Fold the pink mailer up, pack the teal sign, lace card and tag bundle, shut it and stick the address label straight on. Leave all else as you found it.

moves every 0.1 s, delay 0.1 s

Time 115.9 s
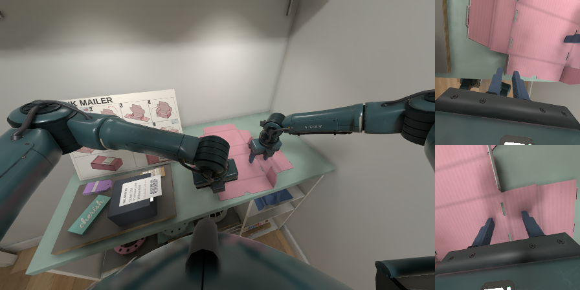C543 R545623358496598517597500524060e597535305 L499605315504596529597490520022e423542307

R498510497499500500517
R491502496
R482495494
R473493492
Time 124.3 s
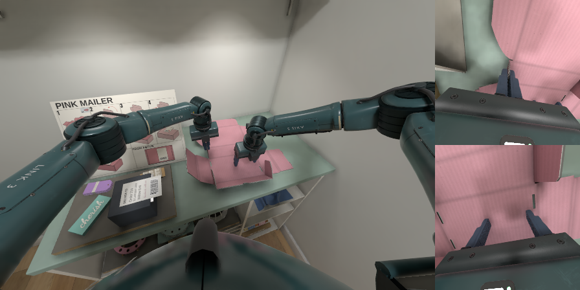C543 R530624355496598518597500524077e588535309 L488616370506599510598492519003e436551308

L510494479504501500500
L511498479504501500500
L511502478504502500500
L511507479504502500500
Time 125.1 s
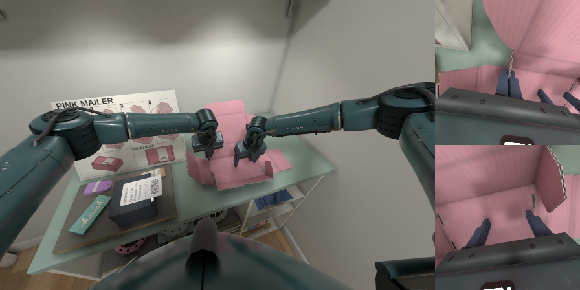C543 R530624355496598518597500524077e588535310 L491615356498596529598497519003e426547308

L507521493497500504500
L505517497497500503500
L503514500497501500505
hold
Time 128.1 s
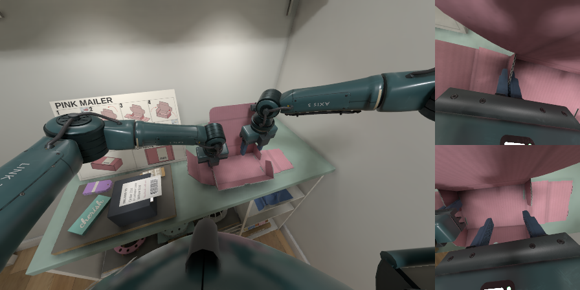C543 R533600350495599516592498538064e595523303 L493621350493595529597500524002e430549308

R514500492499468496500
R515500492499468496500
R515500492500468495500
R514500492500467495500e511498491
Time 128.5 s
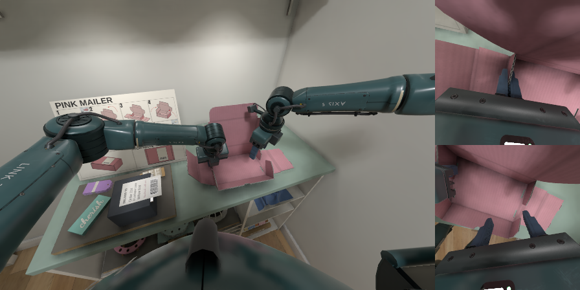C543 R539599346495599513566494575064e601523299 L493621350493595529597500524002e430549308

R514500491499467496500
R514500492499468496500
R515500492499468496500
R514501492500469495500
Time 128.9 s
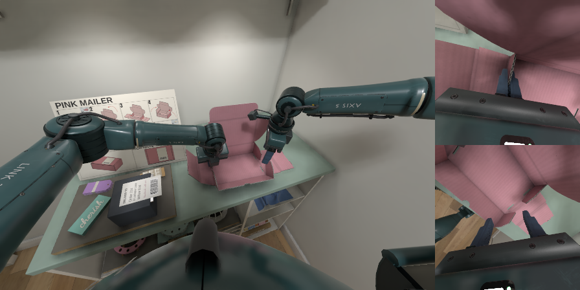C543 R545598342496599511524491597064e606524295 L493621350493595529597500524002e430549308

R512506493500473496500
R510513494499478497500
R507518497499486498500
R503518499500493499500e499503502
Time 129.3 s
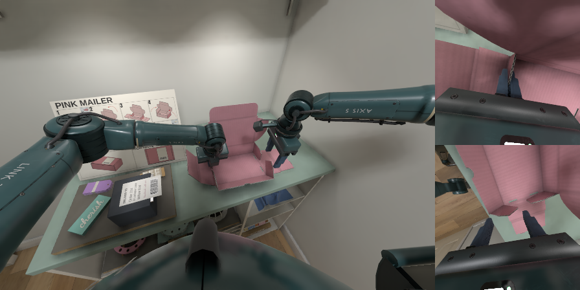C543 R550601339498600509483491598064e610526292 L493621350493595529597500524002e430549308

R501512500
hold
hold
hold
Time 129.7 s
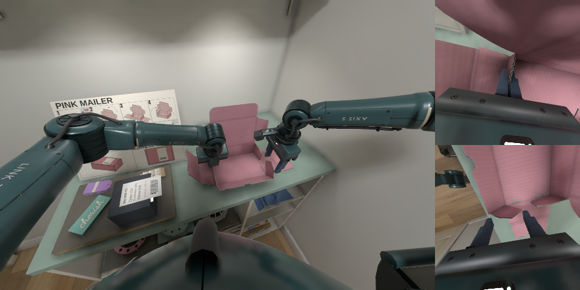C543 R551606338498600509477491597064e610527293 L493621350493595529597500524002e430549308

R498505506
R496510512499501500500
R494509517
R494505520500501500500
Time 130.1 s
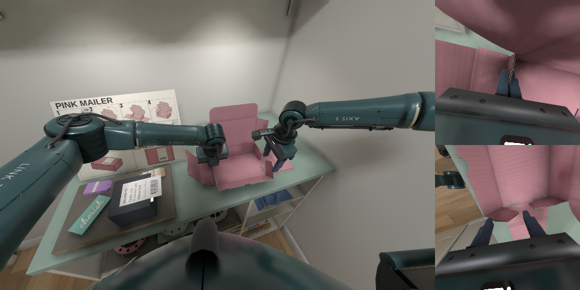C543 R550608341498600508478492597064e608528295 L493621350493595529597500524002e430549308

R496505520
R497508519 L500509497
R497510518499500500500
R497512516497500500500
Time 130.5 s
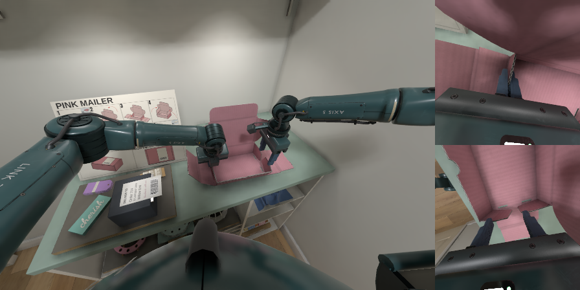C543 R548607349498600507478492597064e603528299 L493621351493595529597500524002e430549308

R497515515496500499500
R498516513496500499496
R500514507497500499500
R502513501 L500509497496501501520
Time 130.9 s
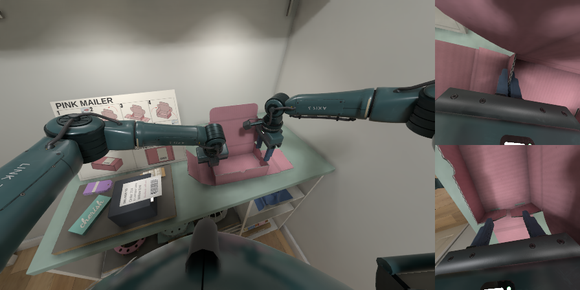C543 R546610356499600501478499598059e596531305 L493621351493595530597500524002e430549308

R502513499499500499500 L500509497496501501500
R502513499498500499500
hold
L498500501
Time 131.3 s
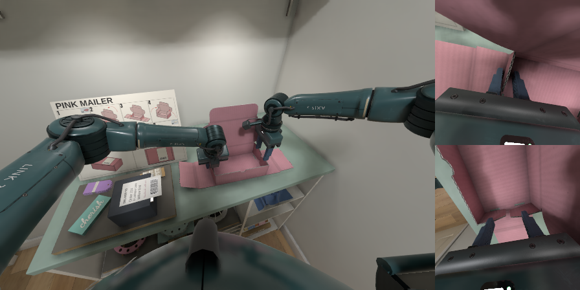C543 R546610355500600501478499598059e596531305 L493623350493596528597501523022e430550308

L499481501
L498460501
L494450498
L488453495499500500518
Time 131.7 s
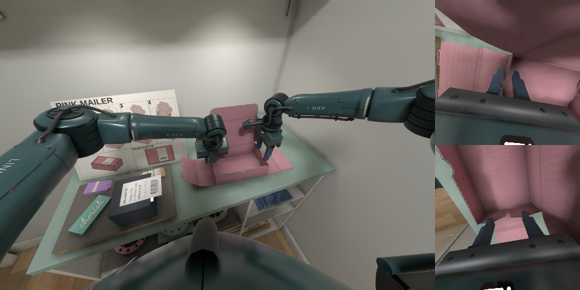C543 R546610355500600501478499598059e596531305 L493611349492596527597501523022e429545308

L476462492500500499500
L465471491
L457479491501501498500
L453486493501502497500
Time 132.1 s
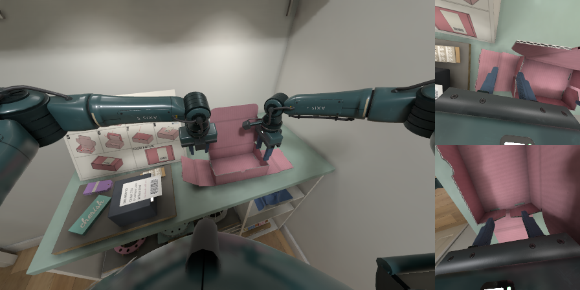C543 R546610355500600501478499598059e596531305 L481595345494596528597500522040e417536305

L452495494501501497500
L454505494500501497500
L462519494500501498500
L473530496500501498500
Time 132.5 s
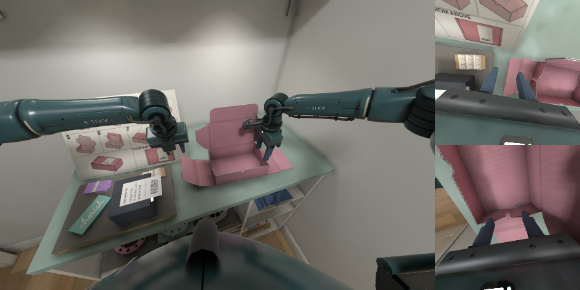C543 R546610355500600501478499598059e596531305 L459596342500595530598494520040e393536292

L486531498500501498500
L495525500
L499514501500500499500
L500505502
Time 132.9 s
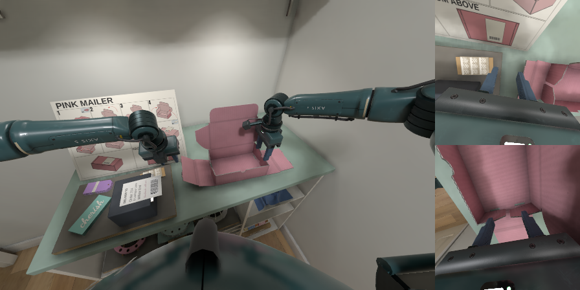C543 R546610355500600501478499598059e596531305 L455605341502595530598492519040e389541289

hold
hold
L508512505494501495494
L515523509488502490500
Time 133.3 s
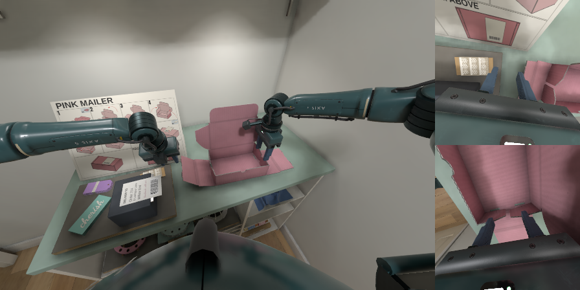C543 R546610355500600501478499598059e596531305 L456606341503595530598491519040e389541289

L518529509489502488494
L520528507493502488500
L521516505501501491500
L520501506508501495500
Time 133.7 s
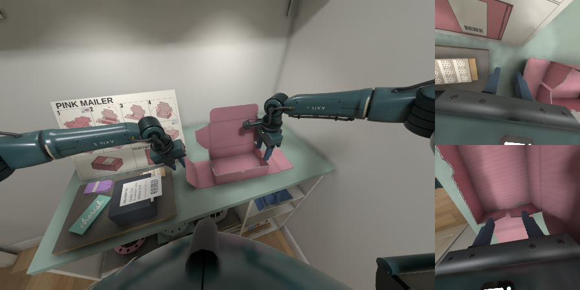C543 R546610355500600501478499598059e596531305 L463617344520597517596477519031e392548292

L518494505512501499500
L516492504514501501511e503495503
L517486505516501503500
L515484505515501504500
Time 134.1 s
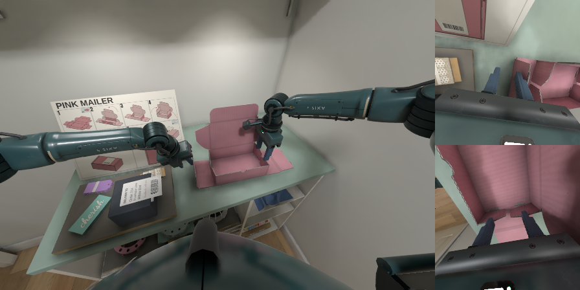C543 R546610355500600501478499598059e596531305 L470614346521592534595473513036e393549292

L510488504509500503500
L503496502503500501500
hold
hold
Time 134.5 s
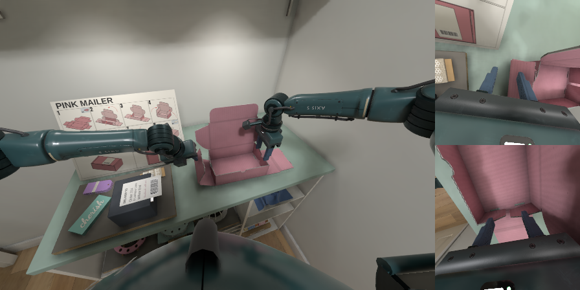C543 R546610355500600501478499598059e596531305 L473609347518588544596475510042e395547294

L501502501
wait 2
L497508498495500498494
L493516495491501495500
L496523497487501493500
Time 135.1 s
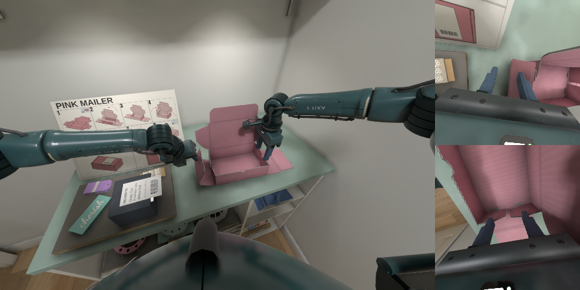C543 R546610355500600501478499598059e596531305 L472610346519588542596474511040e394547293

L503525500486501492494
L509521502490501495500
L511513503496500498494
L511502504502500501500
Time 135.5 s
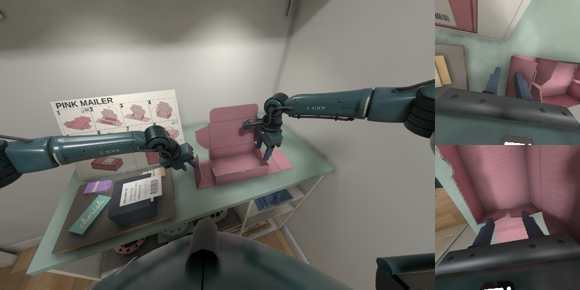C543 R546610355500600501478499598059e596531305 L473618345529592527593466514030e394551293

L510494504507500502500
L511487505511500504500
L511487505511500505500
L508491504507500503500
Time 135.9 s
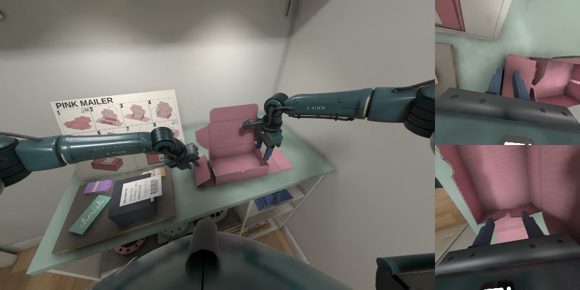C543 R546610355500600501478499598059e596531305 L477616346526590534594468512023e397551295

hold
L501501502501500500495
L501501502
hold
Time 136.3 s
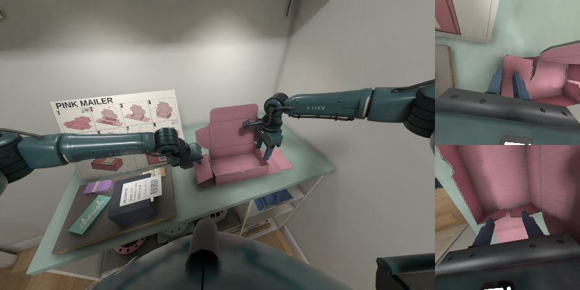C543 R546610355500600501478499598059e596531305 L479614347524588540595470510019e398550296

hold
R502510499 L492496500499499501504
R502507498498500500505 L483492499499499502512
R502506498 L477492497498499502500
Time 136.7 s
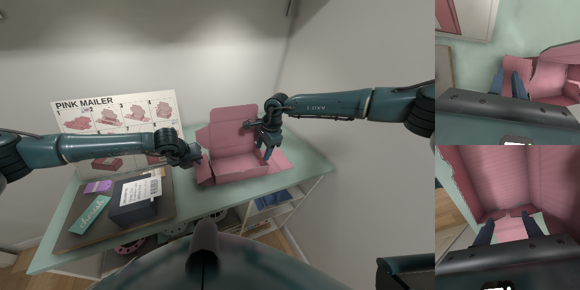C543 R546610355500600501478499598059e596531305 L477613346524588540595470510019e397550295

R502507497 L477494496498499502500
L485497498
hold
R502507498 L500501500
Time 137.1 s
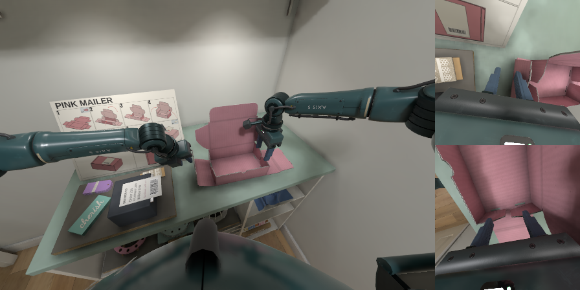C543 R546609355500600500478500598064e596531304 L469610345521590539595472512030e391547290

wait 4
L500500500
hold
hold
hold
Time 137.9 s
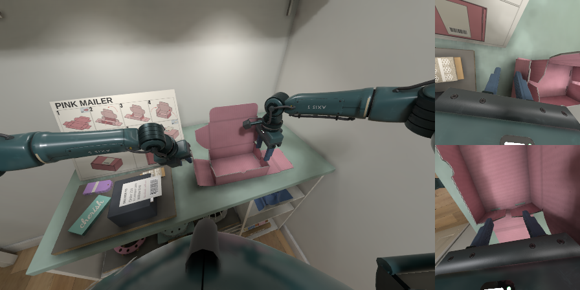C543 R546609355499600500478500598064e596531304 L469610345521590539595473512030e391547290

L504512500495501496494
L508523500490502492500
L509527501490501492494e505510503
L509524502493501494500e507511504
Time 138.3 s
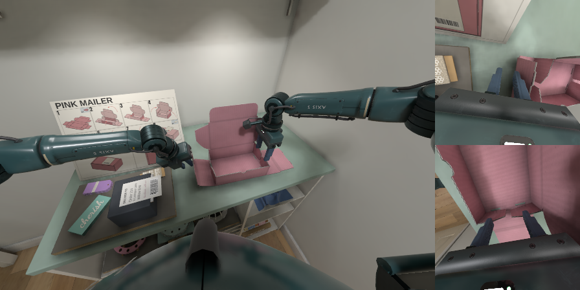C543 R546609355500600500478500598063e596531304 L471617345529591529593466514020e392550291

L509514502496501496494e507509504
L512505502499501498500e507504505
L514495503504500501500
L515489503508500503500
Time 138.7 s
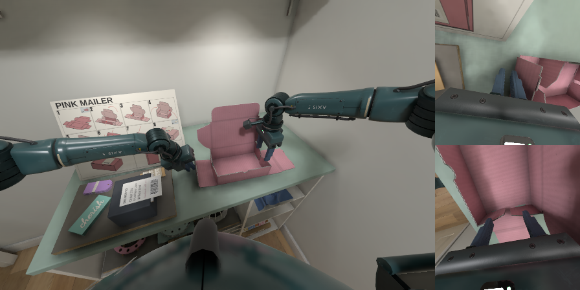C543 R547609355500600500478500598064e597531304 L474621345532591526592464514013e394552292

L516487503510500505500
L516488504511500506500
L512492503508500504500
hold
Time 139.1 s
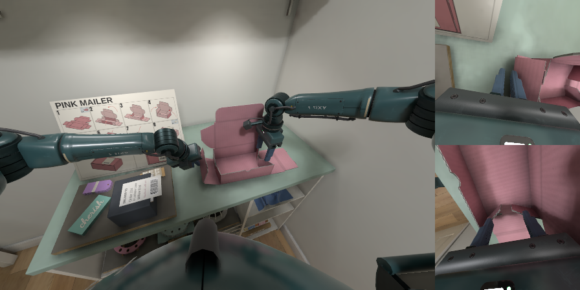C543 R547609355500600500478500598064e596531304 L479615347524589539595470511013e398550295

hold
hold
R505506500 L500505501495501498500
R509505501500500500507 L497509501491502496500
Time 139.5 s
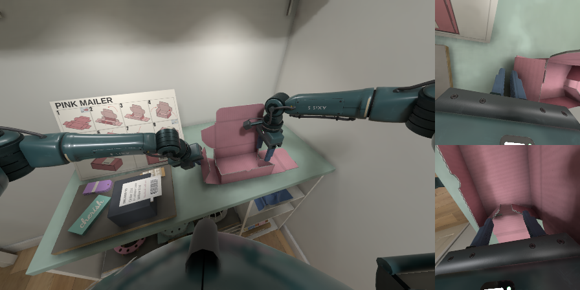C543 R547609355500600500478500598064e596531304 L479615347524589540595470510013e398550296

R513505502 L497514501491502494500
R513505502499500500513 L498515500492501494497
R511506501 L500511501494500496500
R508507500 L502506501496500499500
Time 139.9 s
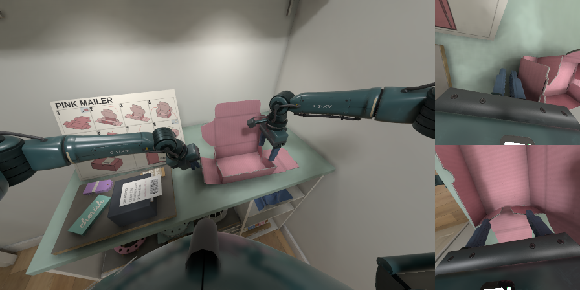C543 R551608356499600501478499598077e599531303 L478620347532591527592464513011e398552295

L505502502
L507499502500500500500
L509494503504500501500
L510489503507500504503
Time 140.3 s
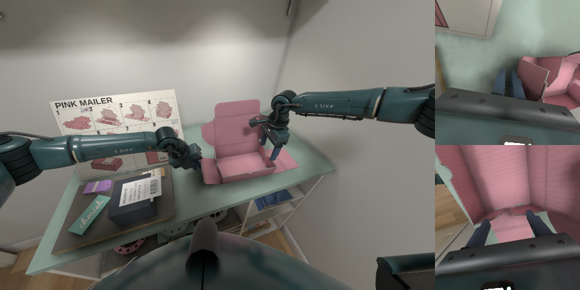C543 R552608356499600500478500598078e599531302 L480621347532591526592464513010e399553296

L513487504510499506500
L514488504511499506500
L510492503508500504500
hold
